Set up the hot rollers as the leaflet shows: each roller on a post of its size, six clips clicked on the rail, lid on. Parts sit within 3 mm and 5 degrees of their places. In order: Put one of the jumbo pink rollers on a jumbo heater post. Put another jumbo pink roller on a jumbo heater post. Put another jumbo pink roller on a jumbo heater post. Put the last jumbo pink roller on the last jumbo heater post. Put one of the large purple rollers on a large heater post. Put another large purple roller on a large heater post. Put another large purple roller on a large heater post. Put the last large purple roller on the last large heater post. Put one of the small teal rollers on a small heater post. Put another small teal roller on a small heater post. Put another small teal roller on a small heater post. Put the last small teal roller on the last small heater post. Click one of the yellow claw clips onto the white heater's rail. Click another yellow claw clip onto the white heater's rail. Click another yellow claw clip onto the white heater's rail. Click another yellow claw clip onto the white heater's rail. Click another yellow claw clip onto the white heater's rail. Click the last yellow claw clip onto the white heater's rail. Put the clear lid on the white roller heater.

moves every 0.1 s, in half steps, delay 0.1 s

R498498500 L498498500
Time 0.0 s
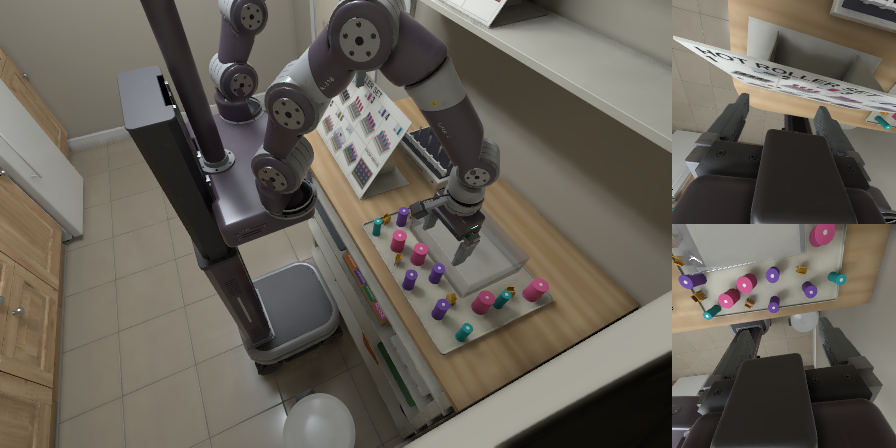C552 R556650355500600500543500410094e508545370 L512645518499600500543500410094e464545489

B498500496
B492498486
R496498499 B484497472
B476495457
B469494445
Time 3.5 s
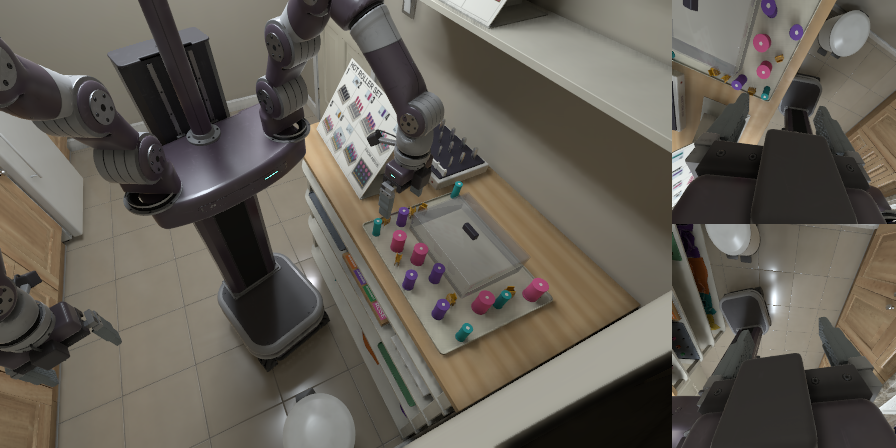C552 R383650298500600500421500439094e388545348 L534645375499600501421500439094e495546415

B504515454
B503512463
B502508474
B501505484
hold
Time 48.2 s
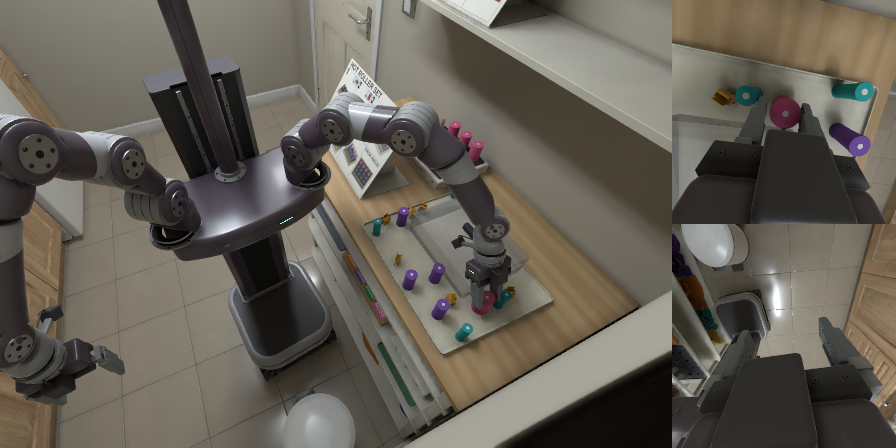C552 R377676291500600500414500450094e388571341 L592698343516591463409500459046e536602393

L498498502500500500460
L500500502500500500490
L500500502500500500490
L500500502500500500490
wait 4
L498478502
L500454502
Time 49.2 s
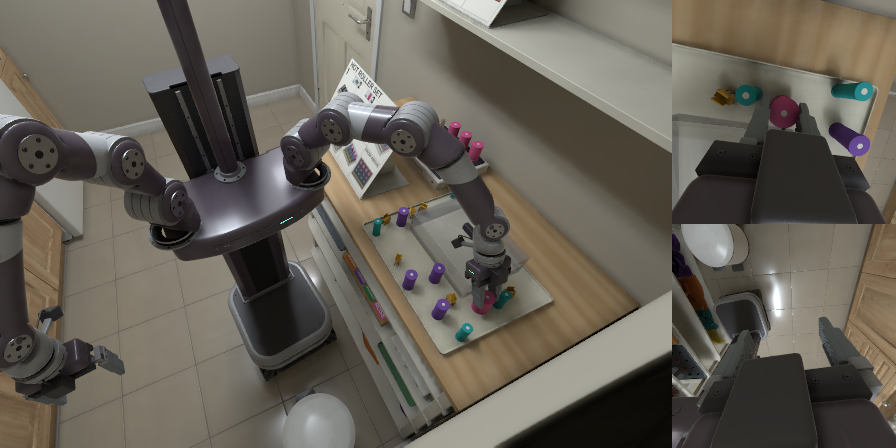C552 R377676291500600500414500450094e388571341 L592698343516591463409500459038e535601393

L502420506
L503400514500498500500
L512390529500492500500
L523398545500488500500
L534414566500482500500
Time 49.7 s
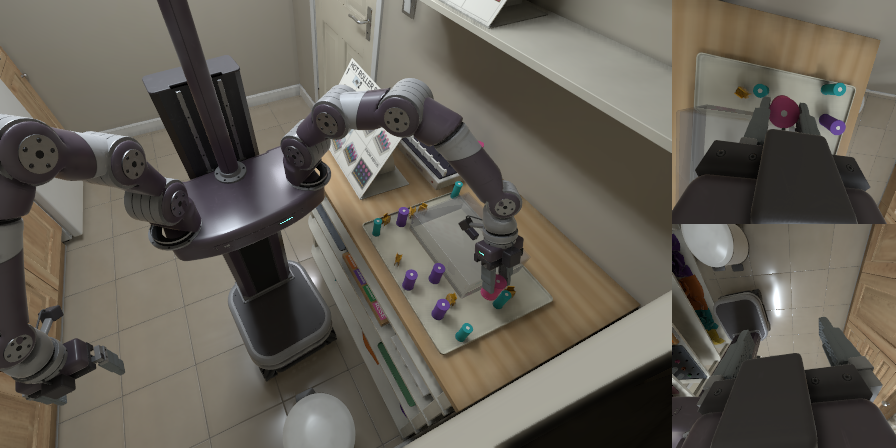C552 R377676291500600500414500450094e388571341 L594676347518591463410500456038e530588399

L541432583500478500500
L545452595500474502500
L546468605500472500500
L544484609502472500500
L542492611502470500500
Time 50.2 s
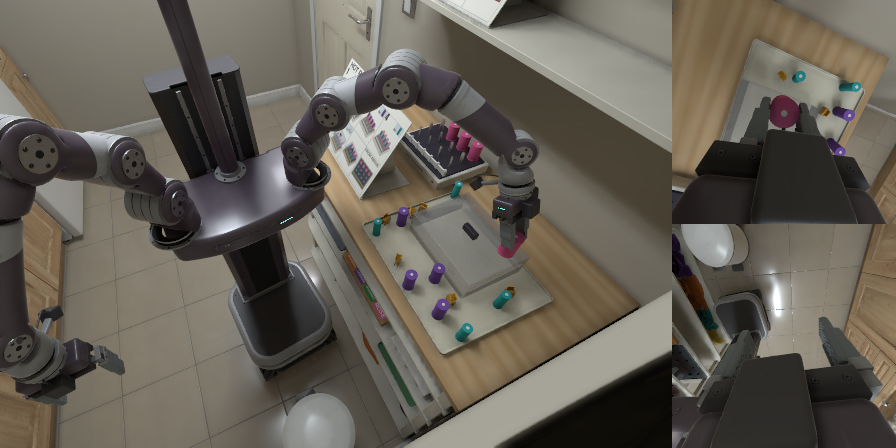C552 R377676291500600500414500450094e388571341 L605662370525591467422499438038e530583411

L540496612500470500500
L535498614500470498500
L531500616502470498500
L527498618502470500500
L523498618500470500500
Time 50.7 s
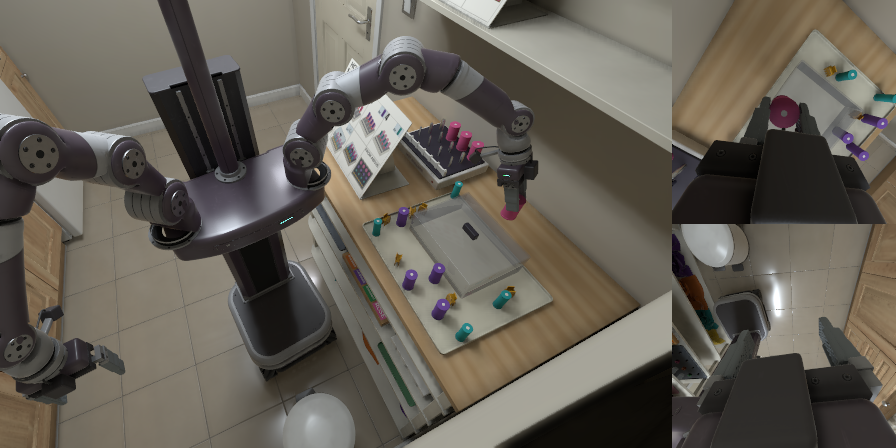C552 R377676291500600500414500450094e388571341 L615662399533591475441500419038e532583422

L519498619500470500500
L513498619502470498500
L511498621502470498500
L505498618502472500500
L501498620500472500500
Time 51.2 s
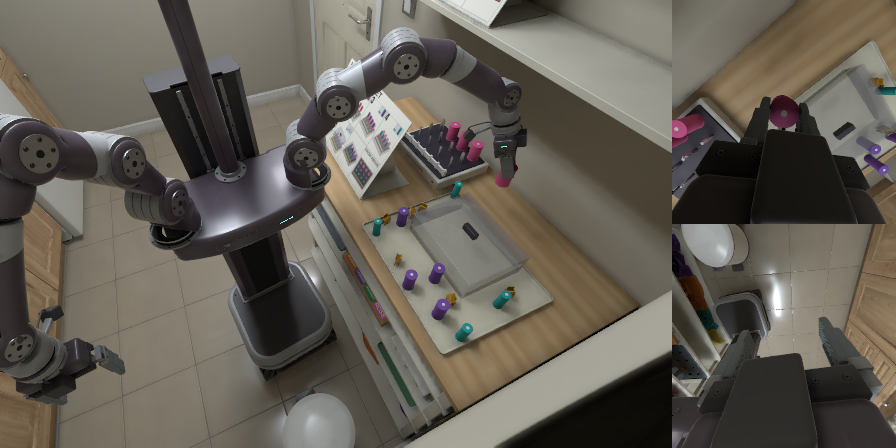C552 R377676291500600500414500450094e388571341 L619662429538591485464499407038e533584434

L497498620500470500500
L495498620502470500500
L489496620502470500500
L485498617502470498500
L481498617502470498500
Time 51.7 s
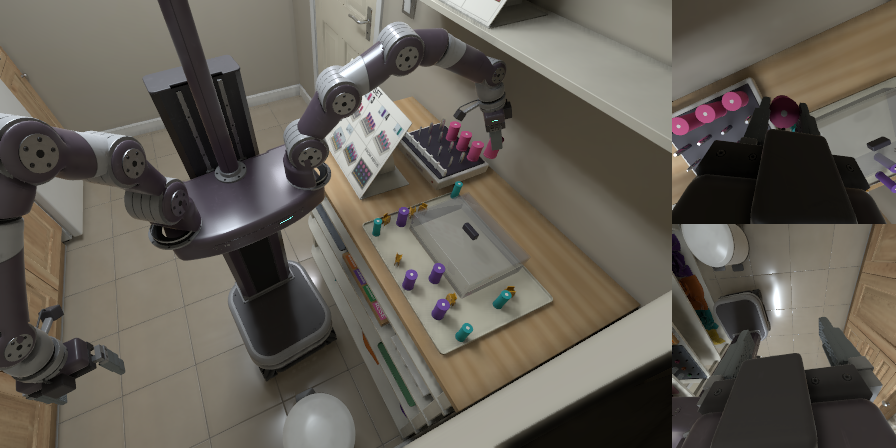C552 R377676291500600500414500450094e388571341 L619662457540592494486499401038e533585443

L477498615502472500500
L473496615500472500500
L469498616500470500500
L467498614502470500500
L463498612502470500500
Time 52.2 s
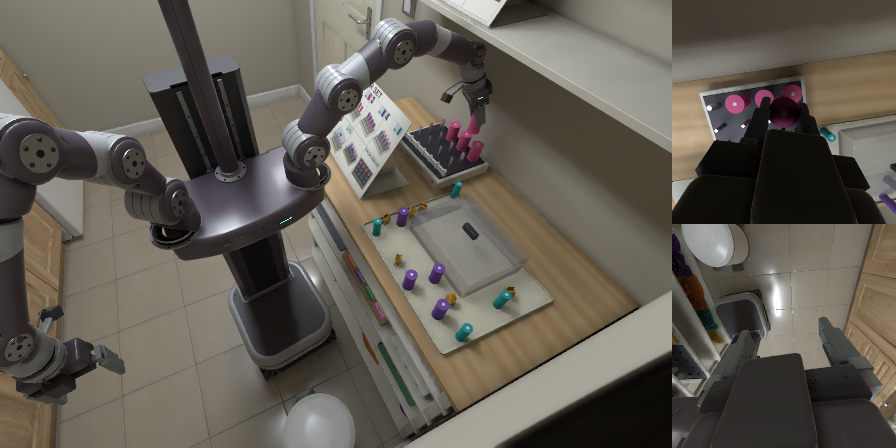C552 R377676292500600500414500450094e388571341 L612662491540591505515499401038e530589457

L460498610502470500500
L458504606502472500500
L460522596502474498500
L465542578500478498500
L477548547500486500500
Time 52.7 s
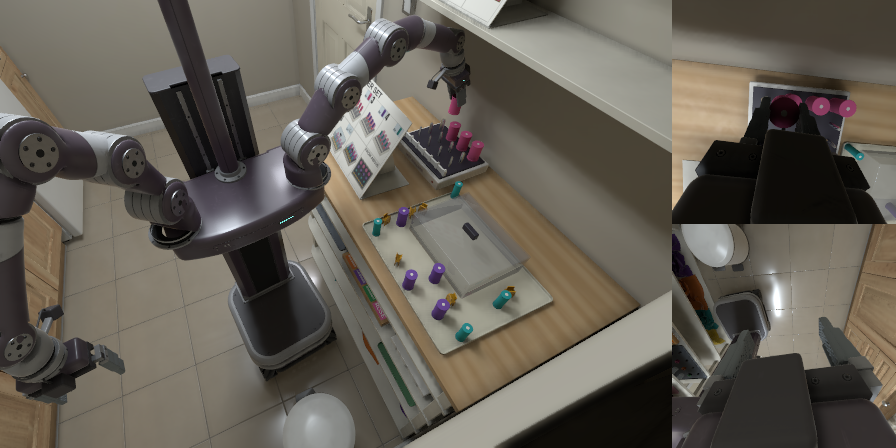C552 R377676292500600500414500450094e388571341 L603664516538591515537500407038e528593466

L491540520
L498524504
L498510498
L498502498
hold
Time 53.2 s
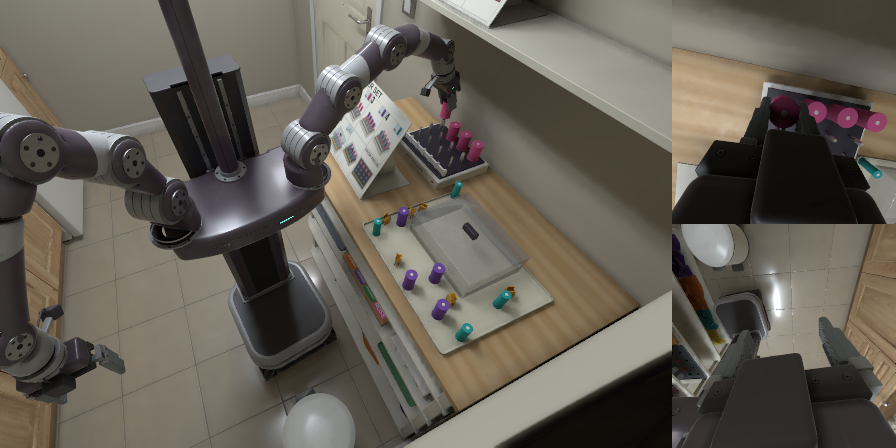C552 R377676292500600500414500450094e388571341 L600673522537591517543500410038e528597470

hold
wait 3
L498496496
hold
L498498496
hold
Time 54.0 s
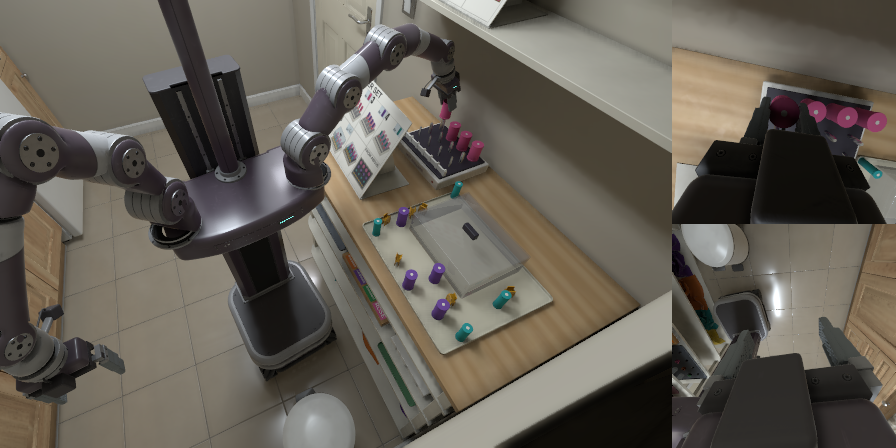C552 R377676292500600500414500450094e388571341 L600673522537591517543500410038e529597470

hold
L498506500
L498516500
L498524500
L498528500
